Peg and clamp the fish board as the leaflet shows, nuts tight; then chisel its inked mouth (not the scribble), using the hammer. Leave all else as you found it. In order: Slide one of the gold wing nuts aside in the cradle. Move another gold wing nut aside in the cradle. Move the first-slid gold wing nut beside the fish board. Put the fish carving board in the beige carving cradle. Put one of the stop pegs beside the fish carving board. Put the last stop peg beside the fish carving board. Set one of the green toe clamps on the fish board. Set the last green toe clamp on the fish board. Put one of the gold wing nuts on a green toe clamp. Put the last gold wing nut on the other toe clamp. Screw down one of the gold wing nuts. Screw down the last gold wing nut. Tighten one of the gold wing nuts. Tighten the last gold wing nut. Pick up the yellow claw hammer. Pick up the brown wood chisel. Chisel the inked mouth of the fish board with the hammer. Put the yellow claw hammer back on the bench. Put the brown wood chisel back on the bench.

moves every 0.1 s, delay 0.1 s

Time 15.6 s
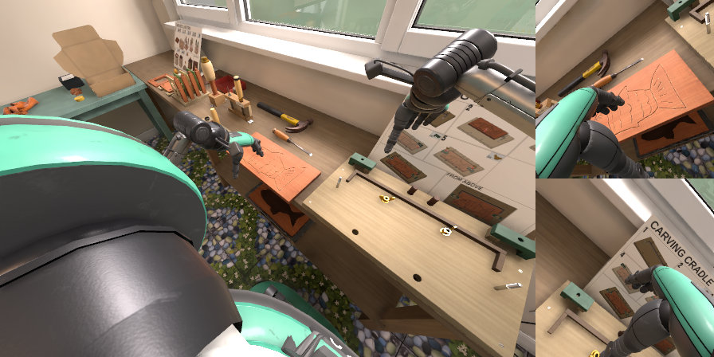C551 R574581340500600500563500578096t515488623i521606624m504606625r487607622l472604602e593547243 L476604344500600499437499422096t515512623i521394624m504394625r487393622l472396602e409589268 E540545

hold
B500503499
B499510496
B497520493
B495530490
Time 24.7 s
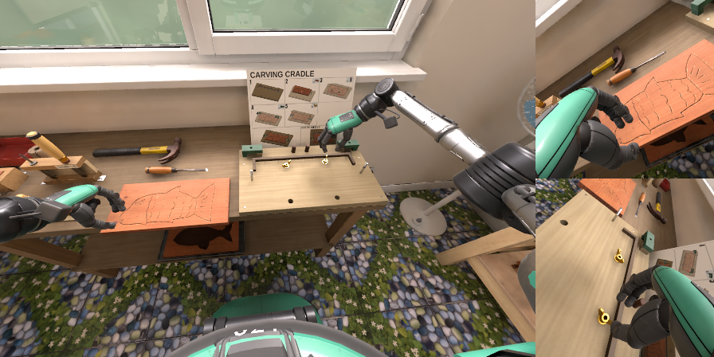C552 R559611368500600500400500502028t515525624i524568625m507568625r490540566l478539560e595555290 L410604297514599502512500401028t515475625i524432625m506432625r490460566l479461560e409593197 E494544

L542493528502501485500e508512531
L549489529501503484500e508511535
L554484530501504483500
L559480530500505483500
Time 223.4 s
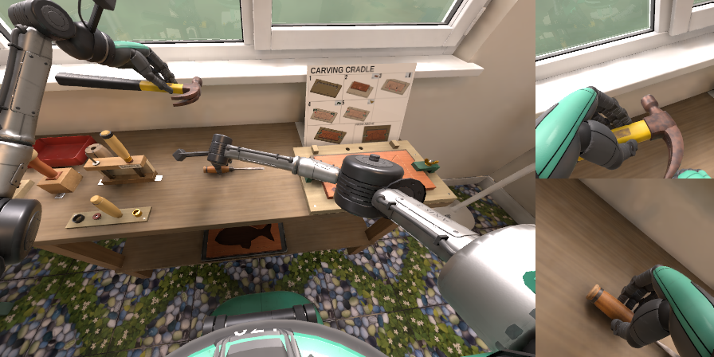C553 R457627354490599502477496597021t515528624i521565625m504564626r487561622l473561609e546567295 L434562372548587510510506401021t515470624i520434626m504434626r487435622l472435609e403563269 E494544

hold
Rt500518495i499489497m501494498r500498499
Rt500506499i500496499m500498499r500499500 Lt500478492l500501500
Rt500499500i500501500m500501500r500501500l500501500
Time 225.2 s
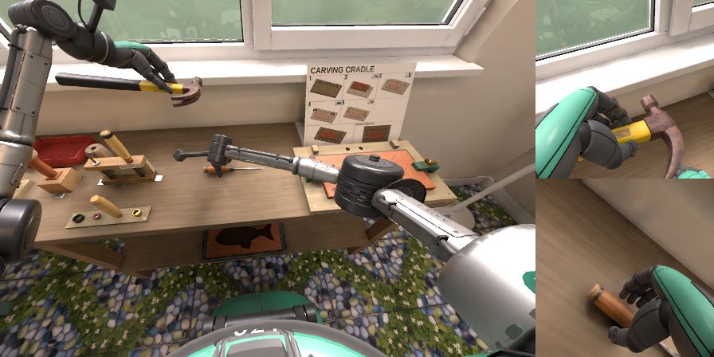C553 R458626354490600502477496597044t515517625i521576625m504576626r487577622l473579609e547567295 L434562372548587510510506401022t515471624i520434626m505434627r487435622l472435609e403563269 E494544

R519471496500501499500l500503500
R532475492499502498500
R544478490499503498500 L501499499
R551480489499503497500 L503511500
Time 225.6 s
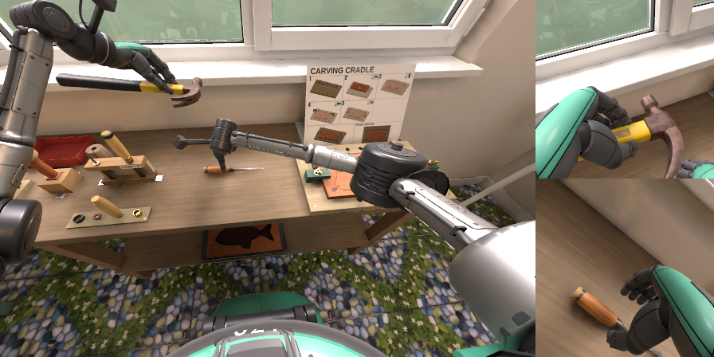C553 R463615353491600503478496597055t515512625i521582625m504582625r487582622l473584609e556563298 L434562372548587510510506401022t515471624i520434626m505434627r487435622l472435609e403563269 E494544

R553480488499503497500e548491497 L506525501t501478492i501513496m500504498l500501500
R553480488498503497500e547488494 L508539501
R553481488498503497500e545488491 L509545502
R552480488498502497500e543488487 L509549503
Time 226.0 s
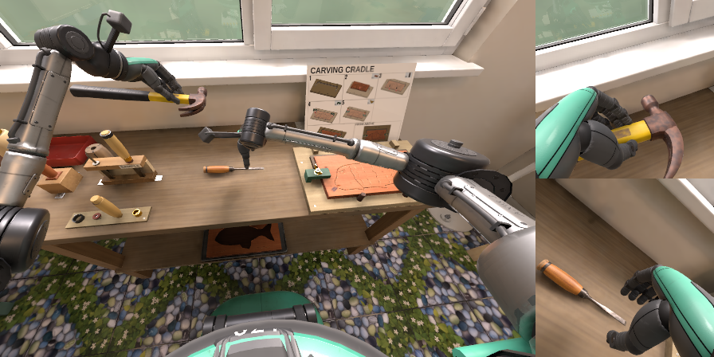C553 R487606348495600502483497598055t515512625i521582625m504582625r487582622l473584609e576559296 L436573373548587510510505401022t515471624i521434626m504434626r487435622l472435609e404568267 E494544

R550481488499502497500e541488485 L509550502t502476491l500502500
R543483490499502497500 L510548502i500514496m500505499
R533487492499502498500 L510549503
R519492496 L509547509l500502500
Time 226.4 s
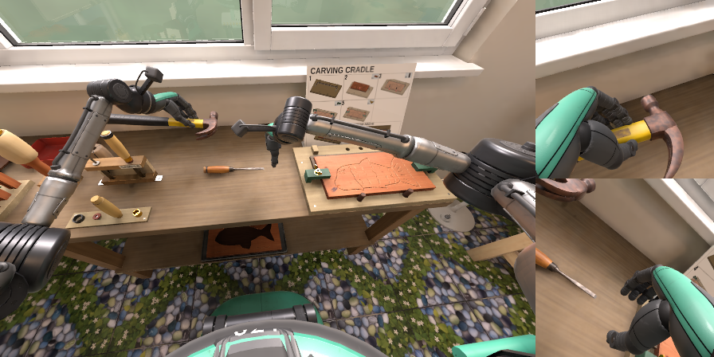C553 R507598343499600501486499599055t515512625i521582625m504582625r487582622l473584609e593555291 L440595374548587510510505401021t515471624i521434626m504434626r487435622l472435609e408576264 E494544

R507498498 L507543514
R501500500499500499500 L506534516t501478492
L504523515l501503499
L502509509
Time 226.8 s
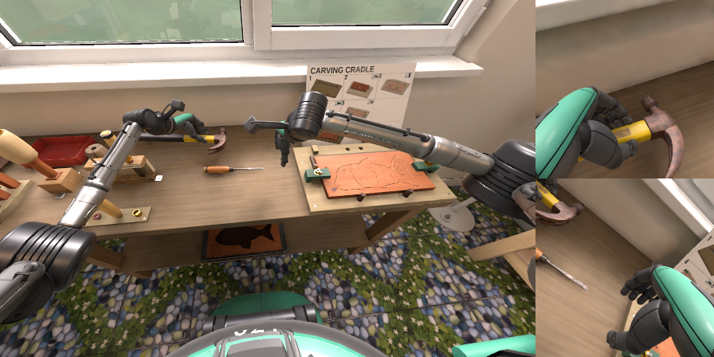C553 R512596342499600500487500599055t515512625i521582625m504582625r487582622l473584609e596553289 L443612378548587509510505401021t515470624i521434626m504434627r487435622l472436610e415579266 E494544

L500500503
R500498498
Lt500479492i499513495m500504498r501502500l500501500
hold
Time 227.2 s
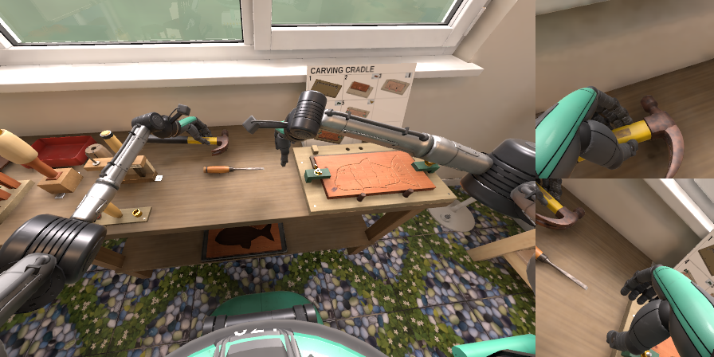C553 R512596342500600500487500599055t515512625i521582625m504582625r487582622l473584609e596553289 L444617382548587510510506401021t516471624i521434626m504434627r487435622l472437609e417578268 E494544

hold
L500496500t501476491i500514496r500503499
R500500500 L499496500t501473489i500516495m500505498r500504499l501502500
Lm500506498
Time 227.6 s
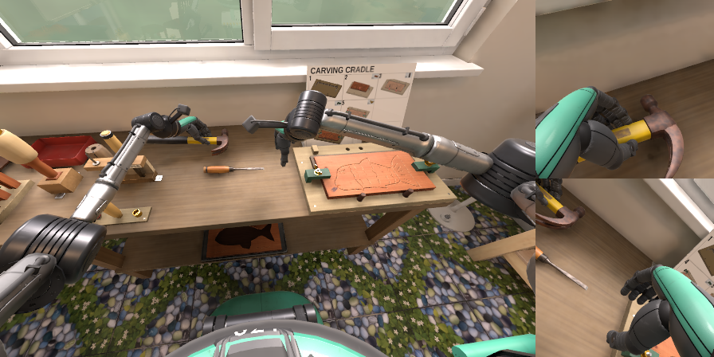C553 R512596342500600500487500599055t515512625i521582625m504582625r487582622l473584609e596553289 L444617382548587510510506401021t515471623i521434626m504434626r488435622l472436609e417578268 E494544

hold
hold
L500505499501501500500
L500513499502502500500
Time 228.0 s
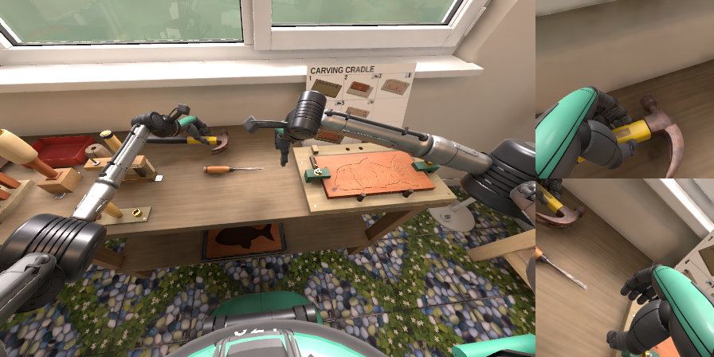C553 R512596343500600500487500599055t515512625i521582625m504582625r487582622l473584609e596553289 L444617382548587510510506401021t516470623i521433626m504434626r487435622l472436610e417578268 E494544

L500515499
L499510500t501475490l501502499
L500509500
L500509499
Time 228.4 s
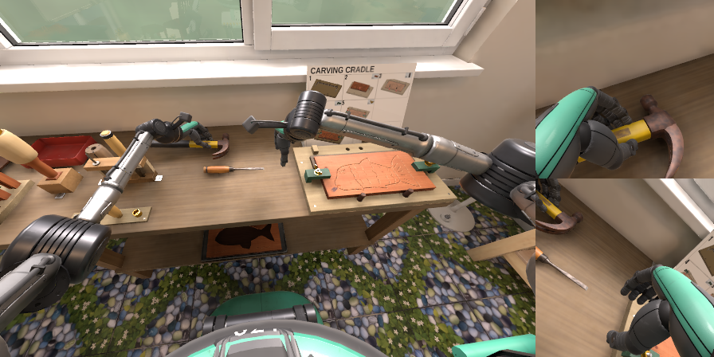C553 R512596343500600500487500599055t515512625i521582625m504582625r487582622l473584609e596553289 L444623382548587510508507401021t516470623i521433626m504434626r487436622l472437609e419579268 E494544

L500509499
L499508499
L500505499
hold
